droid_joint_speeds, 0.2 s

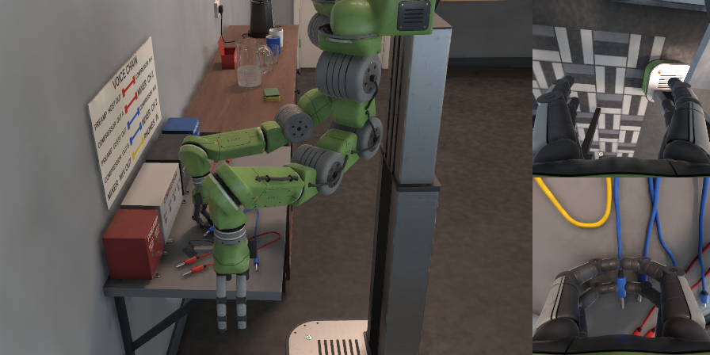R joints -19 -9 54 44 146 122 5, 432 -62 1, -20 11 -97, -86 45 23, 0, tips 19 -8 132, 18 6 131, -18 11 130, -18 -12 130. L joints 54 -16 86 42 119 150 155, 331 503 210, 0 0 -100, 0 -100 0, 126, tips 18 74 147, 18 -74 147, -18 -74 147, -18 74 147. Torso joints 738. Base. Camera 237 1368 962, 2 -87 -48, -100 -1 -3

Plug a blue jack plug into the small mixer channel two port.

[-0.01, -0.09, 0.19, 0.04, -0.12, 0.21, -0.10, 1.00, 0.000, 0.000, 0.000, 0.000, 0.000, 0.000, 0.000, 0.000, 0.000, 0.000, 0.000, 0.000, 0.00, 0.00, 0.00, 0.00, 0.00, 0.00, 0.00, 0.00, 0.000, 0.000, 0.000, 0.000, 0.000, 0.000, 0.000, 0.000, 0.000, 0.000, 0.000, 0.000, 0.000, 0.000, 0.000, 0.00]
